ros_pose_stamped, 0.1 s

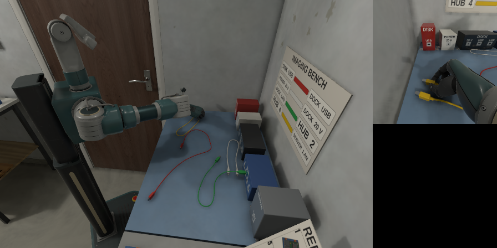R 673 100 835, 56 25 -79, 56 -82 14, 0, tips 17 37 124, 17 59 125, 6 44 70, -10 40 62, -21 39 56. Base. Camera 117 -778 1509, 37 72 -59, 89 -46 -1
pose: {position: {x: 0.6727, y: 0.1002, z: 0.8346}, orientation: {x: -0.897, y: -0.301, z: -0.323, w: 0.032}}
gripper: {position: 0.0000}
thumb: {thumb_x: 0.0171, thumb_y: 0.0371, thumb_z: 0.1239}
index: {index_x: 0.0169, index_y: 0.0586, index_z: 0.1254}
middle: {middle_x: 0.0061, middle_y: 0.0441, middle_z: 0.0703}
ring: {ring_x: -0.0095, ring_y: 0.0401, ring_z: 0.0618}
little: {little_x: -0.0207, little_y: 0.0394, little_z: 0.0557}
base: {forward: 0.0000, left: 0.0000, turn_left: 0.000}

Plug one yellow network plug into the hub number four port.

pose: {position: {x: 0.6725, y: 0.1000, z: 0.8419}, orientation: {x: -0.897, y: -0.301, z: -0.323, w: 0.031}}
thumb: {thumb_x: 0.0161, thumb_y: 0.0421, thumb_z: 0.1229}
index: {index_x: 0.0169, index_y: 0.0516, index_z: 0.1234}
middle: {middle_x: 0.0061, middle_y: 0.0441, middle_z: 0.0673}
ring: {ring_x: -0.0095, ring_y: 0.0401, ring_z: 0.0588}
little: {little_x: -0.0207, little_y: 0.0394, little_z: 0.0537}
base: {forward: -0.0001, left: 0.0000, turn_left: 0.000}
